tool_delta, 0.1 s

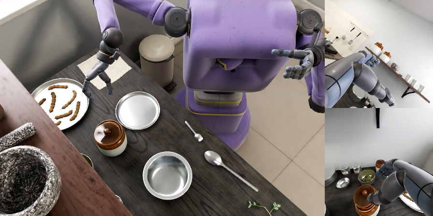R -229 878 581, 22 75 -62, -95 2 -31, 52, tips 17 6 106, 26 74 107, 7 74 107. L 334 653 538, -99 -9 -6, -8 28 96, 83, tips 17 11 104, 26 -92 107, 7 -92 107. Camera 1155, -1 86 51, 100 1 0

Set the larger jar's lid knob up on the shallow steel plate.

R481515539502489493501t500500500i500499500m500500500 L500500500500500500500
